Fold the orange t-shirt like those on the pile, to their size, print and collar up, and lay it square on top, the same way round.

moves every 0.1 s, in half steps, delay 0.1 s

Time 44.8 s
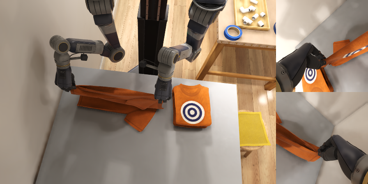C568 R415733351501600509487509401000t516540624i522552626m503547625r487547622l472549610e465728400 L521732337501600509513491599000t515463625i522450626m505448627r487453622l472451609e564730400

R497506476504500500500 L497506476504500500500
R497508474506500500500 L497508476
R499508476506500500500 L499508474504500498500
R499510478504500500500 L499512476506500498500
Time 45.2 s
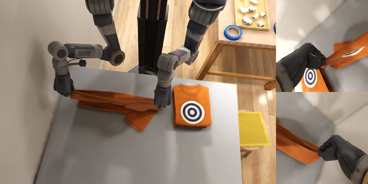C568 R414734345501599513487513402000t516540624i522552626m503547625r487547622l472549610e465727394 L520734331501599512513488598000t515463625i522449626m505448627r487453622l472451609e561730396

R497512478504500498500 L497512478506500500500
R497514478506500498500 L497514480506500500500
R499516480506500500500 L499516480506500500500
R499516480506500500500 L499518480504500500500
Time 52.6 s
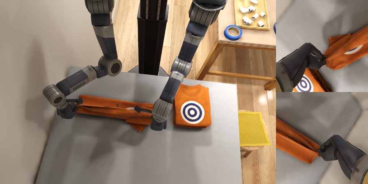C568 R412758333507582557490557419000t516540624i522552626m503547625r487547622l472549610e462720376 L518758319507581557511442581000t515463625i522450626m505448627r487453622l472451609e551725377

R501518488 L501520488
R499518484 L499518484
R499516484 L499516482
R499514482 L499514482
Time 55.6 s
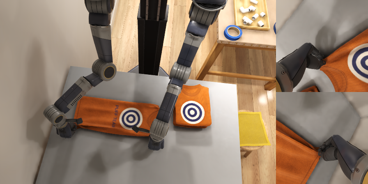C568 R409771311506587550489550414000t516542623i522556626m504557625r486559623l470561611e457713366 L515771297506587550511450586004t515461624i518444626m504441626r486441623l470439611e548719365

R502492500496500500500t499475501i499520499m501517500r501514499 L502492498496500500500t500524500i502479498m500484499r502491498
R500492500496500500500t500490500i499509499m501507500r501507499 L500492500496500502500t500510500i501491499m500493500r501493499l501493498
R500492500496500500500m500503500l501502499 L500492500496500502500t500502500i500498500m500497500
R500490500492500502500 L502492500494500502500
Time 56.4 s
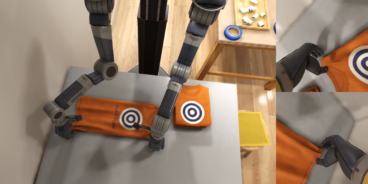C568 R409767310505591541489541410048t515515624i521578625m504578625r488579621l473581609e460715369 L515767296505591541512459590048t515485624i521422625m504422625r488421622l472420609e549722369

R502476502484500501500 L502476504484500501500
R502484504490500502500 L502484504
hold
R500498500 L500498500
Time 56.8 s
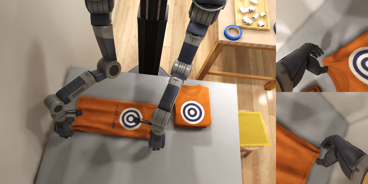C568 R409763310504595532488532406048t515515624i521578625m504578625r488579621l473581609e462717372 L515763296504594533512467594048t515485624i521422625m504422625r488421622l472420609e551723372

hold
hold
L502498504498500500500
R502498504 L502498502
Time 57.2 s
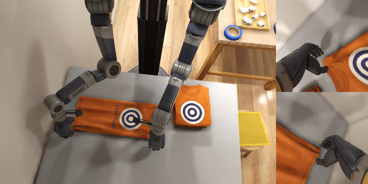C568 R409764310504595532488532406048t515515624i521578625m504578625r488579621l473581609e462717371 L515763295504594533512467594048t515485624i521422625m504422625r488421622l472420609e551723372

R504496506500502500500 L498498500498502502500
R508496510498504500500 L496496498498504502500
R511496517496506500500 L492496496498506500500
R515494523496510498500 L488494491498510502500
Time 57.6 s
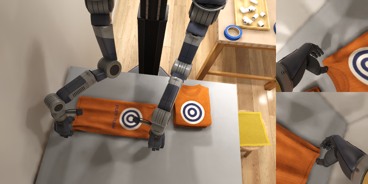C568 R410763311505595531486531406048t515515624i521578625m504578625r488579621l473581609e463718374 L515763295504595531514468594048t515485624i521422625m504422625r488421622l472420609e550723372

R519490527496512498500 L486490489496512504500
R523490531494514498500 L484490489494512502500
R527490533492516498500 L478490489494516504500
R530490535492518498500 L474488489494518504500
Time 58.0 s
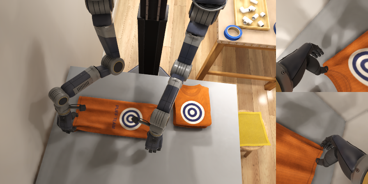C568 R415761317509596526477528407048t515515624i521578625m504578625r488579621l473581609e467722383 L511761292505596528524472593048t515485624i521422625m504422625r488421622l472420609e549722369

R532488537492518498500 L473486487494518504500
R536488540492520498500 L470488489494520506500
R538488540492524498500 L468488491492522508500
R540488538492524500500 L466488492492524508500
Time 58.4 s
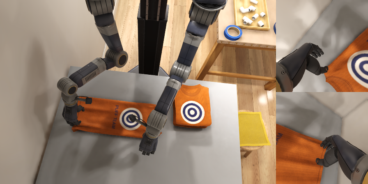C568 R423759325514597518463522410048t515515624i521578625m504578625r488579621l473581609e469728399 L504759289506597522539477589048t515485624i521422625m504422625r488421622l472420609e548720367

R544488538490524500500 L464488494494526506500
R546488536490526498500 L462488496494526506500
R545490534490528498500 L460488498496526508500
R547492530490528500500 L462492502496528510500
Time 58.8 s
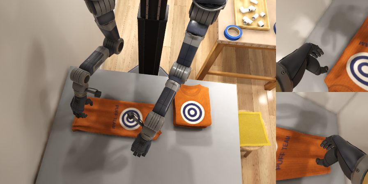C568 R432756332516598508446515417048t515515624i521578625m504578625r488579621l473581609e457729423 L496757287505598517557484581048t515485624i521422625m504422625r488421622l472420609e547718364

R549494528490528500500 L462494506496528510500
R549496526490530500500 L464496508496528508500
R547498524490530500500 L464498510498530508500
R547502522490530500500e467490517 L463498512498530508500
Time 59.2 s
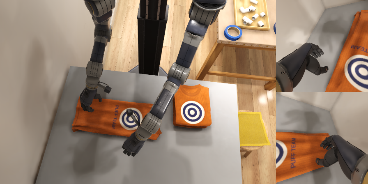C568 R443756337516599496429509430048t515515624i521578625m504578625r488579621l473581609e446726434 L487756288502599513574490566048t515485624i521422625m504422625r488421622l472420609e545717362

R545504520492530500500e476494503 L467502517500530508500
R543504516492528502500 L469506519500528508500
R541508514492528502500 L471506519500528506500
R540510512494528502500 L473508521500530506500
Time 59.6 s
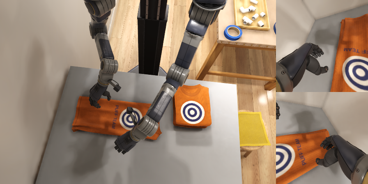C568 R452757341513598486416503446048t515515624i521578625m504578625r488579621l473581609e442725434 L479757291500599512588495548048t515485624i521422625m504422625r488421622l472420609e543715360

R538512510496528502500 L473510521500528506500
R536514510498528502500 L475514521500526504500
R532514509500528502500 L479514521500526504500
R530514507500526502500 L481514521500526504500
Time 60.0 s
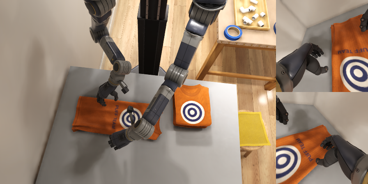C568 R460760343507598481406501466048t515515624i521578625m504578625r488579621l473581609e446727428 L473760296499599513596497527048t515485624i521422625m504422625r488421622l472420609e541713358

R528514507500524502500 L483514521500526502500
R524516507500522502500 L485514521500524502500
R522516505500522502500 L487514519500522502500
R520514505500520500500 L487514517500520500500
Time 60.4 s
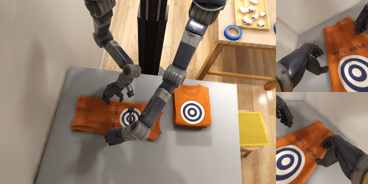C568 R465763344502598479401499484048t515515624i521578625m504578625r488579621l473581609e451729423 L469763300500599513600499508048t515485624i521422625m504422625r488421622l472420609e538710356

R518512505500518500500 L489512516500518500500
R516512507500516500500 L491510516500516502500
R514510507500514500500 L493508512500514502500
R512508505500512500500 L494508510500512500500
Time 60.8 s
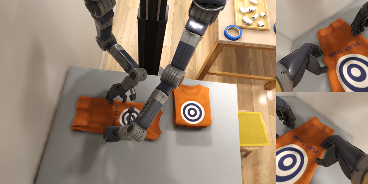C568 R469766345499598479400499498048t515515624i521578625m504578625r488579621l473581609e454729419 L466766303501599513600500494048t515485624i521422625m504422625r488421622l472420609e536707354

R510508504500510500500 L496508510500510500500
R508506504500508500500 L498504508500508500500
L498502504
R502500502500502500500 L500500502498502500500
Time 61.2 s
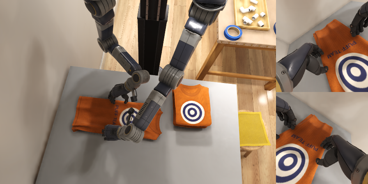C568 R470768345497598479400498505048t515515624i521578625m504578625r488579621l473581609e456730418 L465768305502599513599500487048t515485624i521422625m504422625r488421622l472420609e534705352

R502500502
hold
hold
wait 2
R500502502 L500500502
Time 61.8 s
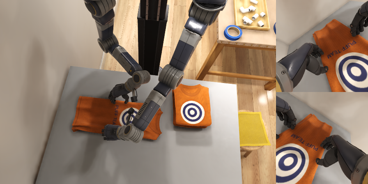C568 R471768345497598479400498506048t515515624i521578625m504578625r488579621l473581609e456730418 L465768304502599512599500487048t515485624i521422625m504422625r488421622l472420609e534705353

R500506502 L500506504
R500510500 L502512504
R502516500502500502500 L502518504
R502514500 L500518502
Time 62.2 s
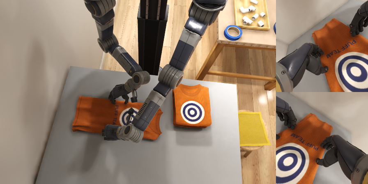C568 R471770345497598480400498506048t515515624i521578625m504578625r488579621l473581609e456730418 L465771305502599512599500487048t515485624i521422625m504422625r488421622l472420609e534705352

R502506500500500502500 L500512502
R502502502
R502502502 L502502502
R500502502 L502502502
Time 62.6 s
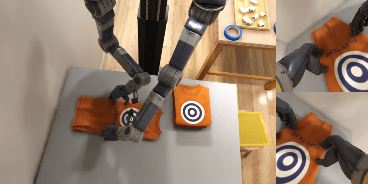C568 R471772345496598480400497506048t515515624i521578625m504578625r488579621l473581609e456730417 L465773305502599512599500487048t515485624i521422625m504422625r488421622l472420609e533704352

R500502500 L502502502
R500504500 L502502504
R500504500 L502502504
R500504500 L502504502
